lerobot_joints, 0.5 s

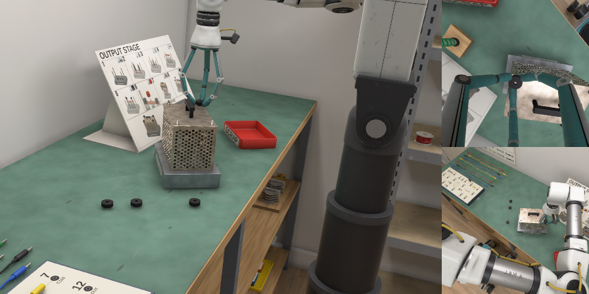R joints 39 66 -46 99 -109 88 104, 454 -361 172, 0 0 -100, -20 98 0, 18, tips 0 -13 197, 11 10 198, -18 5 199. Torso joints 541. Base. Camera 8 906 560, 27 -89 -36, -94 -32 9
{"j1.pos": 39.0, "j2.pos": 66.0, "j3.pos": -46.4, "j4.pos": 99.3, "j5.pos": -109.1, "j6.pos": 88.4, "j7.pos": 104.3, "grip.pos": 11, "thumb_x.pos": 0.0, "thumb_y.pos": -13.3, "thumb_z.pos": 197.1, "index_x.pos": 10.7, "index_y.pos": 9.9, "index_z.pos": 198.1, "middle_x.pos": -18.4, "middle_y.pos": 4.9, "middle_z.pos": 198.7, "t1.pos": 540.7, "forward.pos": 0.0, "left.pos": 0.0, "turn_left.pos": 0.0}

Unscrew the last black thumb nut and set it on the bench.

{"j1.pos": 42.2, "j2.pos": 67.2, "j3.pos": -50.8, "j4.pos": 99.7, "j5.pos": -107.8, "j6.pos": 86.7, "j7.pos": 35.6, "grip.pos": 2, "thumb_x.pos": 0.0, "thumb_y.pos": 4.9, "thumb_z.pos": 190.3, "index_x.pos": -12.3, "index_y.pos": -7.7, "index_z.pos": 186.1, "middle_x.pos": 17.2, "middle_y.pos": -5.2, "middle_z.pos": 184.7, "t1.pos": 540.8, "forward.pos": -0.1, "left.pos": -0.1, "turn_left.pos": 0.0}
